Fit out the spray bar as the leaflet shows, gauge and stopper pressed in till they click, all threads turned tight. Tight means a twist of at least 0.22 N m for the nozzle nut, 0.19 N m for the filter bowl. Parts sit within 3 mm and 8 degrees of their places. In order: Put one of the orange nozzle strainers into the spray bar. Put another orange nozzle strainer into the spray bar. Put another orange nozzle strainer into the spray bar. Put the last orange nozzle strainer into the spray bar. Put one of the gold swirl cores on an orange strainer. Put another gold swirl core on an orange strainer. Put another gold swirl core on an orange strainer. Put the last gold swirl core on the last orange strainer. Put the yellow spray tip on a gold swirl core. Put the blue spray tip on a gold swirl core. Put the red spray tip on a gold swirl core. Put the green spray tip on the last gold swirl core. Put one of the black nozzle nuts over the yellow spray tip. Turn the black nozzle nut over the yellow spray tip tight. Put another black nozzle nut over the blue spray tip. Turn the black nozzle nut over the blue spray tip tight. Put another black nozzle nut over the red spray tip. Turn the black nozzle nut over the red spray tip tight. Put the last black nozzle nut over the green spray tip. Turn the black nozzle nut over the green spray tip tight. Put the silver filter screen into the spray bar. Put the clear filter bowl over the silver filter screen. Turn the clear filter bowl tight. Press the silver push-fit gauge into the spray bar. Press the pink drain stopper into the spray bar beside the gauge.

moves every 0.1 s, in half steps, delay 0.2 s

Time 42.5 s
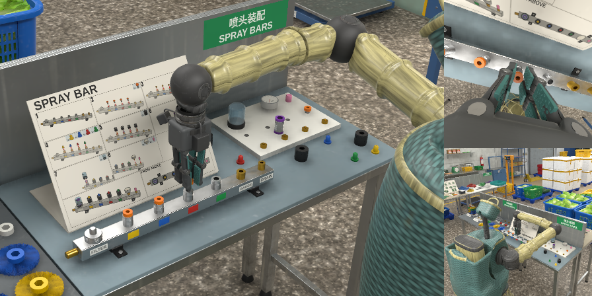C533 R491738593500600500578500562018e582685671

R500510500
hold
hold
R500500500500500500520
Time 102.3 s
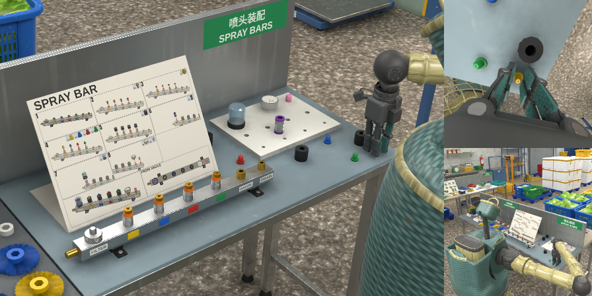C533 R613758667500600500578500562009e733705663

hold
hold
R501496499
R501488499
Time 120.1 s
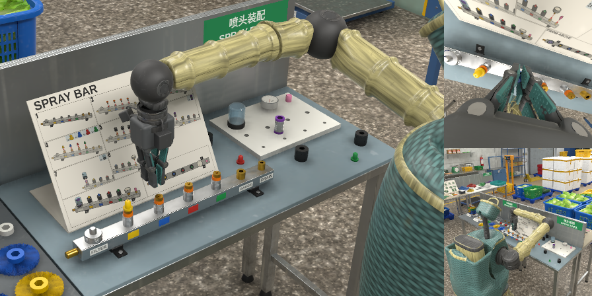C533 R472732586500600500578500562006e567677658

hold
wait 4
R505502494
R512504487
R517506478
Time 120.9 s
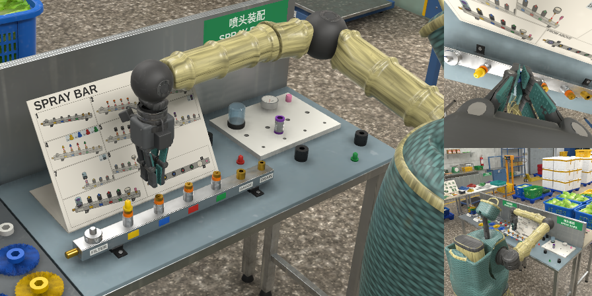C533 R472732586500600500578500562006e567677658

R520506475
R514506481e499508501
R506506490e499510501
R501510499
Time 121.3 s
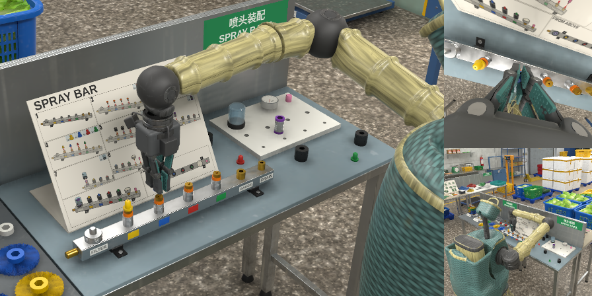C533 R475734581500600500578500562006e567676658

R500510500
R500510500
R500512500
R500508500
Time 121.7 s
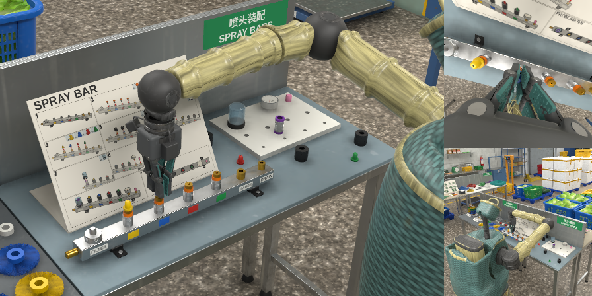C533 R476736581500600500578500562006e567678658

hold
hold
R500500500500500500530
hold
hold
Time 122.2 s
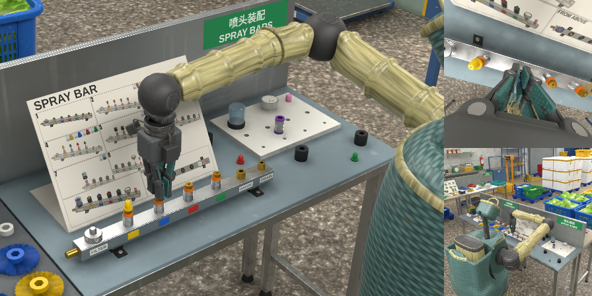C533 R476737581500600500578500562006e567678659

hold
R500498500
R500494500
R500490500
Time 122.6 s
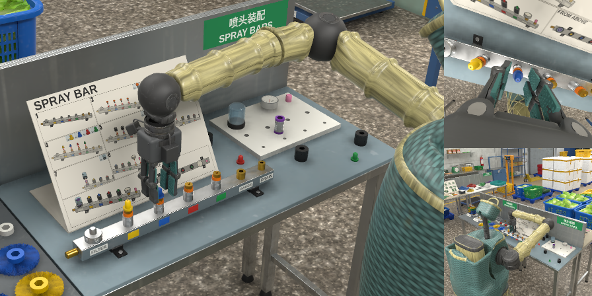C533 R476737581500600500578500562036e567678659

R500482497
R501472499e501490499
R506456508e510484504
R514448520e522476511
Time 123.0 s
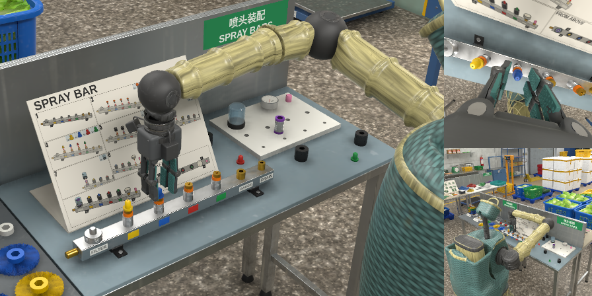C533 R476735581500600500578500562036e567677658

R531458546e543482530
R548476569e564496549
R559500587e579508559
R562516590e583518560
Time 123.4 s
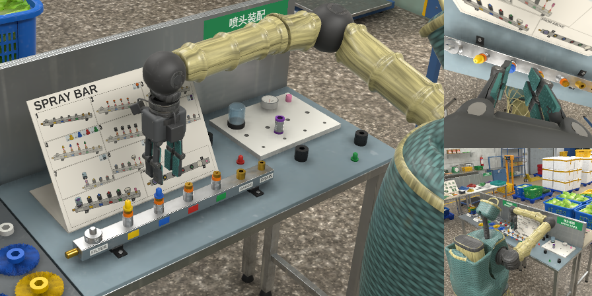C533 R479726585500600500578500562036e572673661

R561524588e586520557
R559526587e585520552
R559528587e586520547
R561528588e585528543
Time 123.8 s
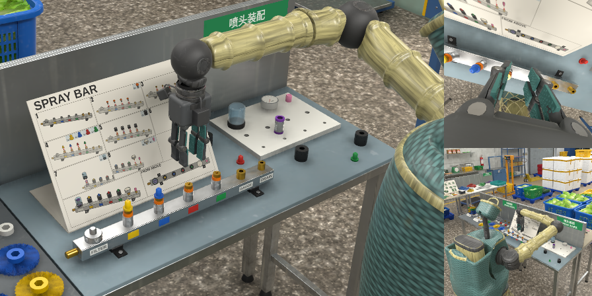C533 R492728604500600500578500562036e590676674

R561528588e586526539
R561530588e591522536
R559530587e588522530
R559532584e587526526
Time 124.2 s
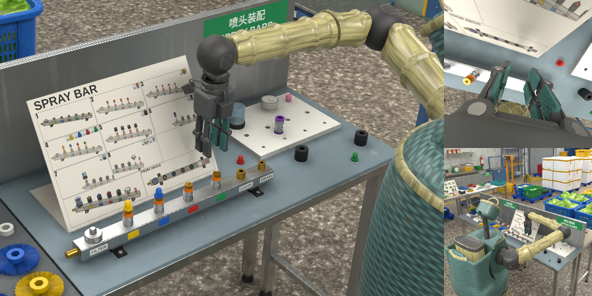C533 R505734623500600500578500562036e609681684

R553538579e578528521
R547544568e570528517
R533544548e549524511
R517536526
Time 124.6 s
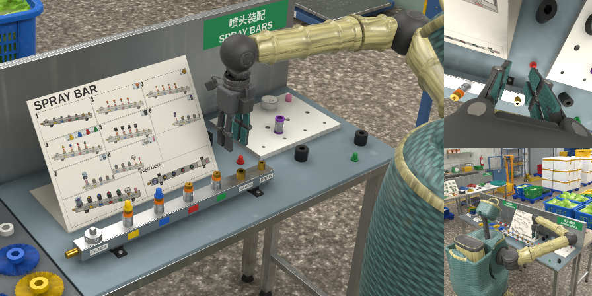C533 R518741641500600500578500562036e628687689

R506522508
R501512501
hold
hold
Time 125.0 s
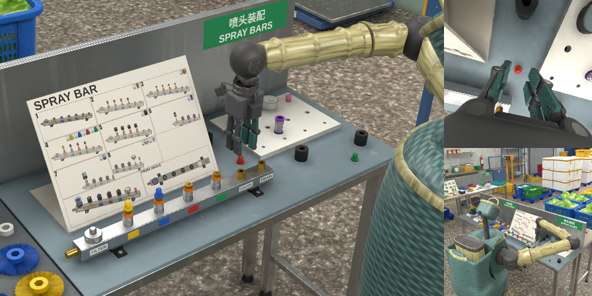C533 R523749648500600500578500562036e635691691

R499498499
hold
hold
hold
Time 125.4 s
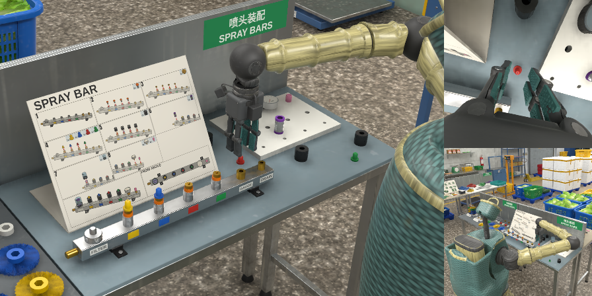C533 R523750649500600500578500562036e635691691

R500512500
R501526499
R501536499e499520501
R499536499e500524503
R499528499
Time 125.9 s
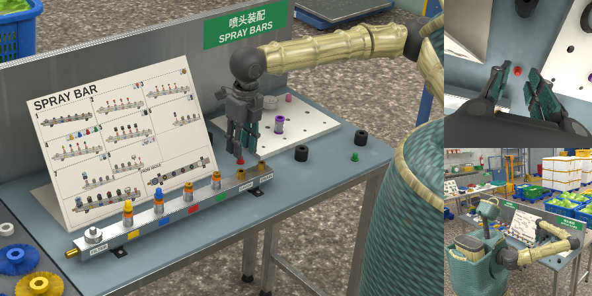C533 R523752649500600500578500562036e635692691

R499514499
hold
hold
R500500500500500500470
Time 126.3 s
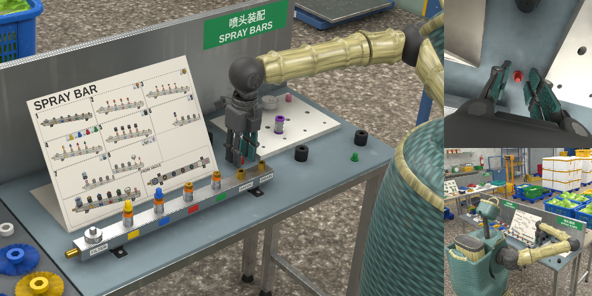C533 R523758648500600500578500562036e635695691

hold
hold
hold
hold
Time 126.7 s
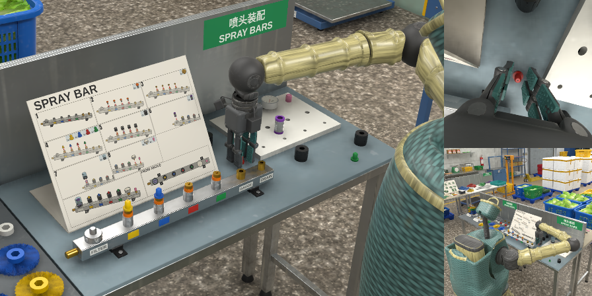C533 R523758648500600500578500562018e635695691

hold
R500498500500500500497
R500494500
R500486497
R497470495
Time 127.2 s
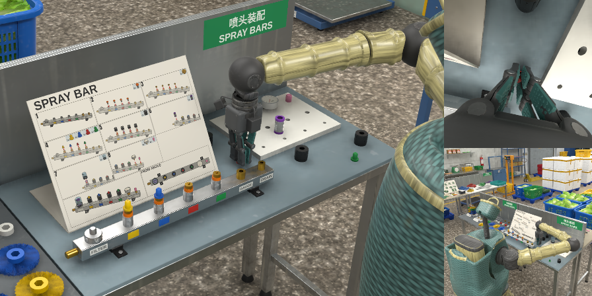C533 R523758649500600500578500562006e635695691

R491454486
R477440466e467474492
R461436441e444474488
R449446425e425468482
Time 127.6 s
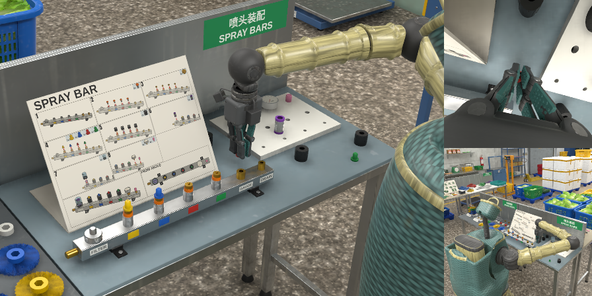C533 R522751647500600500578500562006e634692691

R441460413e414470477
R438472410e408476472
R438476410e406482467
R438478410e407482463
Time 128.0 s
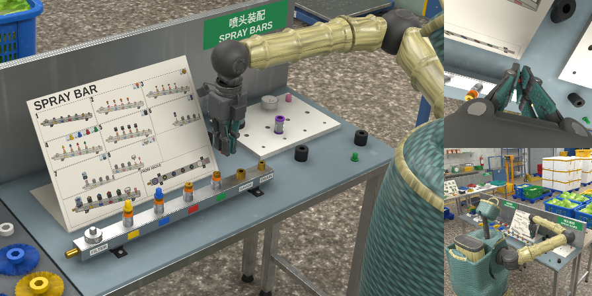C533 R510740630500600500578500562006e619685687

R436478409e408480459
R439480412e411484456
R444480418e421486457
R458486436e443486465
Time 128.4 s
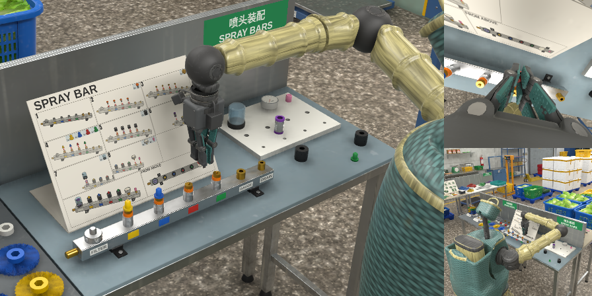C533 R497735611501600500578499562006e598681679

R472490456e460492475
R485494478
R492498491
hold
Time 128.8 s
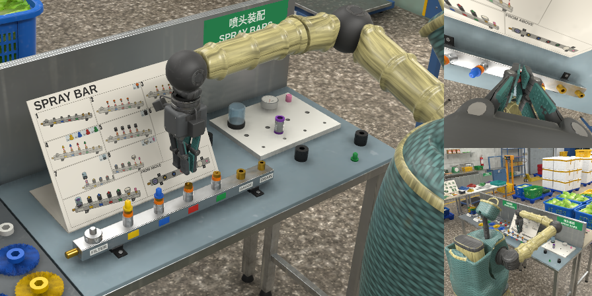C533 R488732599501600500578499562006e584678671

hold
hold
R504502493
R510504485
R516506476
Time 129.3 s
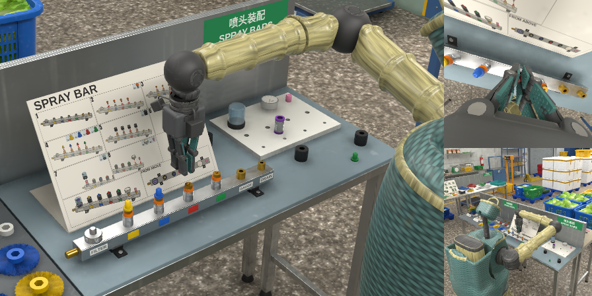C533 R488732598500600500578500562006e583678671

R518506473e500502500
R514506481e497510500
R507506493e497508500
R501508499
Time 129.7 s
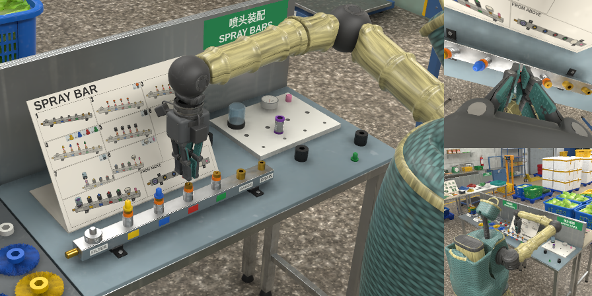C533 R491734594500600500578500562006e583678670

R500512497
R500512497
R500512500
hold
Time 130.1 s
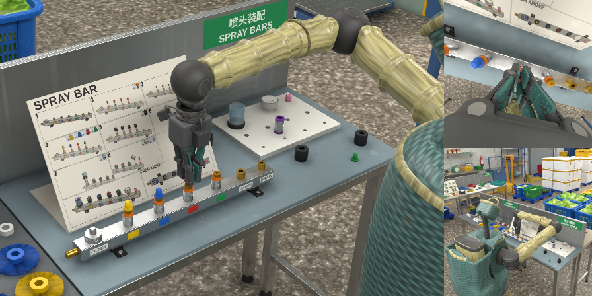C533 R492736593500600500578500562006e583679671

hold
hold
hold
R500500500500500500530
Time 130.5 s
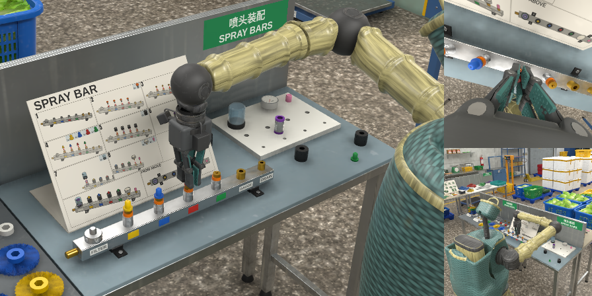C533 R492737593500600500578500562006e583680671

hold
hold
hold
hold
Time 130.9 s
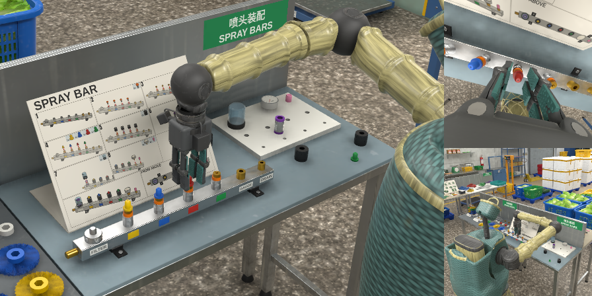C533 R492737593500600500578500562037e583680671

R500496500
R500490500
R500480497
R501470499e500490497
R509456505e511484502
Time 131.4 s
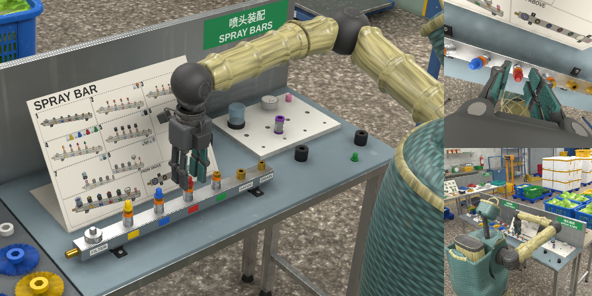C533 R492736593500600500578500562036e583679671

R522448514e525476508
R549456530e553480525
R575474545e579490541
R590498555e594506548
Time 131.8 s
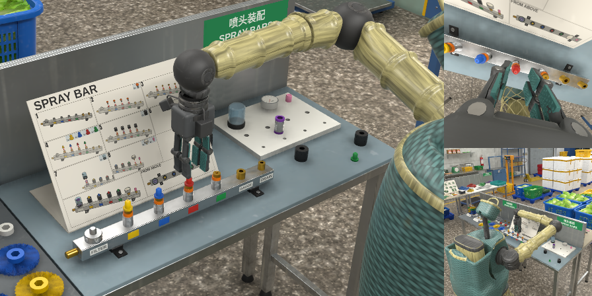C533 R494728594500600500578500562036e586675671

R594514557e599514548
R594524557e602522545
R594526557e606524540
R594526557e607528536
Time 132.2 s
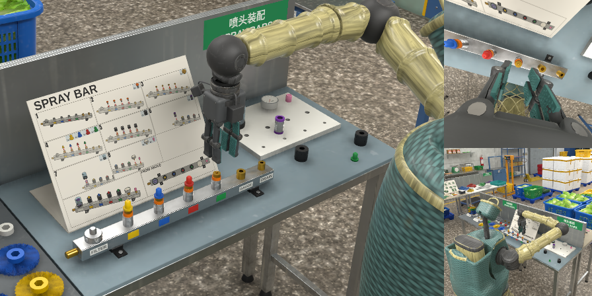C533 R512726605499600500578500562036e604675681

R594526557e609528530
R591526557e616522526
R591528557e619524520
R594526557e620528513
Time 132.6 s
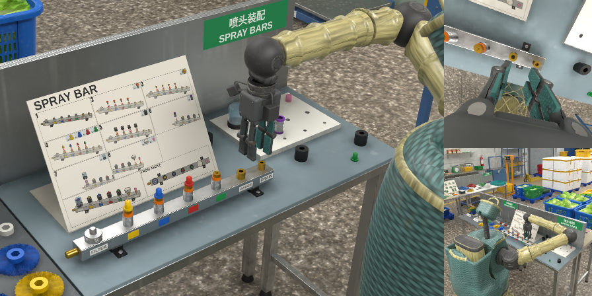C533 R532731617499600500578501562036e628681688

R594526557e622530507
R593526555e625532501
R591526557e624528493
R591524557e625528485
